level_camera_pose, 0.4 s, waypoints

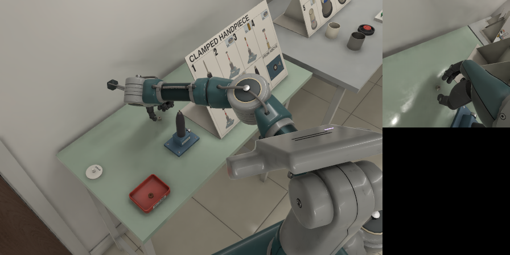R -134 820 746, 0 100 -1, 42 1 91, 34, tips 15 22 124, 24 71 125, 6 72 125, -10 40 66, -21 39 60. Base. Camera 864, -2 77 64, 100 3 0
R467705437500600499542501591034t500500500i500500500m500500500r500500500l500500500 B500500500

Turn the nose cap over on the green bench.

R466706438500600500553500585035
